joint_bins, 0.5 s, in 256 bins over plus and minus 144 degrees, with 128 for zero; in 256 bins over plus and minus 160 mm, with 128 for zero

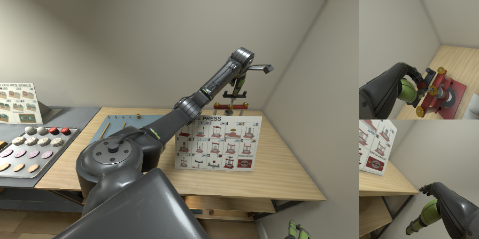R joints 26 47 -90 129 -47 -86 96, 367 -134 72, 58 0 -81, 81 -1 58, 96, tips 15 -12 123, 21 106 124, 4 106 125, -13 107 122, -28 104 102. L joints 71 22 -22 61 18 -92 24, 679 329 310, 0 0 -100, -93 -36 0, 17, tips 17 -32 124, 23 -64 125, 6 -65 125, -10 -40 63, -21 -39 57. Torso joints 451. Base. Head 51 43. Camera 75 66 646, 46 57 -68, 78 -63 0

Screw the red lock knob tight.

128 128 128 128 128 128 128 255 128 128 128 128 128 128 128 128 128 128 128 128 128 128 128 132 130 132 115 149 132 88 58 128 138 131 129 122 129 128 121 130 128 128 129 128 128 129 128 128 128 128 128 128
